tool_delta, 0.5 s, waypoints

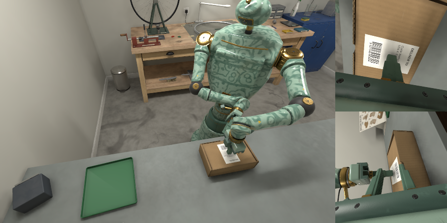R 307 711 535, -58 24 -77, -6 94 34, 35. L 299 732 415, 1 100 -1, 18 -1 -98, 0. Base. Camera 824, -2 72 70, 100 3 0

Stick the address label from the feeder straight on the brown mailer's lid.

R588504494498501497509 L500495505499499500501 B500500500
